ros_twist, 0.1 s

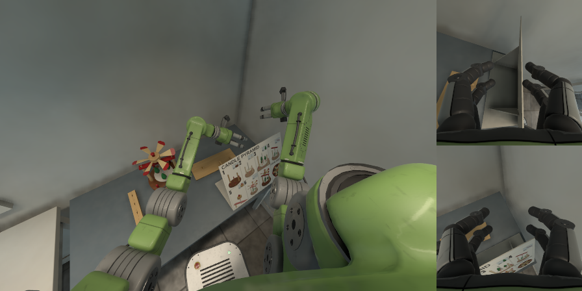R 593 -464 386, 70 -13 -71, -17 -99 1, 66, tips 19 -41 146, 18 41 146, -18 40 146, -18 -41 146. L 536 -278 299, -3 -80 -60, -87 -27 41, 53, tips 18 35 146, 18 -34 147, -18 -34 147, -18 34 147. Base. Camera 107 -26 858, 60 -19 -78, -31 -95 0

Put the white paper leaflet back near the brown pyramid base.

right_twist: {linear: {x: 0.000, y: 0.000, z: 0.000}, angular: {x: 0.00, y: 0.00, z: 0.00}}
right_gripper: {position: 0.066}
right_thumb: {thumb_x: 0.000, thumb_y: 0.000, thumb_z: 0.000}
right_index: {index_x: 0.000, index_y: 0.000, index_z: 0.000}
right_middle: {middle_x: 0.000, middle_y: 0.000, middle_z: 0.000}
right_ring: {ring_x: 0.000, ring_y: 0.000, ring_z: 0.000}
left_twist: {linear: {x: -0.062, y: -0.130, z: -0.024}, angular: {x: 0.04, y: 0.26, z: -0.21}}
left_gripper: {position: 0.053}
left_thumb: {thumb_x: 0.000, thumb_y: 0.000, thumb_z: 0.000}
left_index: {index_x: 0.000, index_y: 0.000, index_z: 0.000}
left_middle: {middle_x: 0.000, middle_y: 0.000, middle_z: 0.000}
left_ring: {ring_x: 0.000, ring_y: 0.000, ring_z: 0.000}
cmd_vel: {linear: {x: 0.000, y: 0.000}, angular: {z: 0.00}}
